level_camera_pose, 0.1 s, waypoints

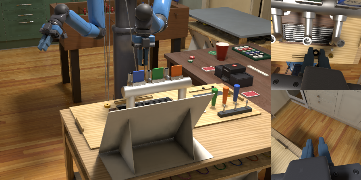R -443 536 1684, -34 64 -69, -90 0 44, 16. L 38 561 1552, -1 99 -13, -96 -4 -28, 14. Base. Camera 838, 0 41 91, 100 -1 0
R389634671466564431410500544016 L509640638499599487404496472014 B500500500

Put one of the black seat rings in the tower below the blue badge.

R389634671468564431410500543016 L500642630500600494406498467000
